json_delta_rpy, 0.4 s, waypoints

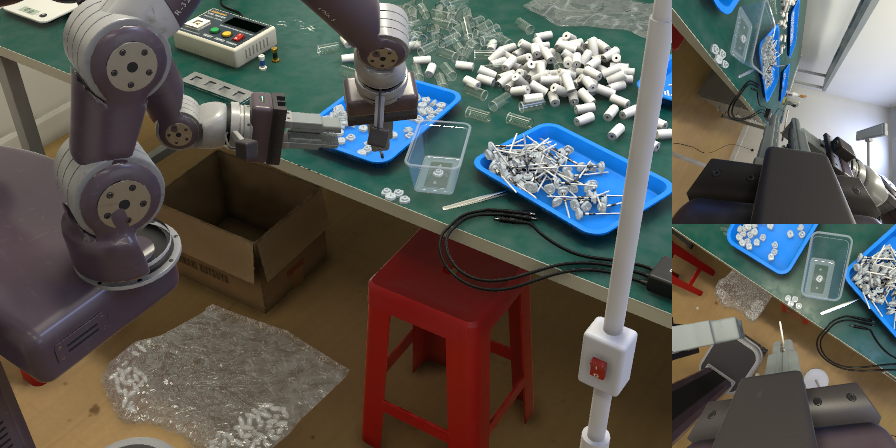R 466 -269 184, 29 28 -92, 69 -72 0, 3. L 451 -190 176, 70 -68 -22, 15 -16 98, 16. Camera -429 -961 900, 60 53 -61, 62 -78 -7

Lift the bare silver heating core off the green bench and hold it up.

{"right": {"position": {"x": -2.1, "y": 3.1, "z": 3.3}, "rotation": {"roll": 0.5, "pitch": -0.6, "yaw": 2.0}}, "left": {"position": {"x": 4.9, "y": -4.7, "z": -1.5}, "rotation": {"roll": -1.4, "pitch": -0.5, "yaw": 0.2}}}
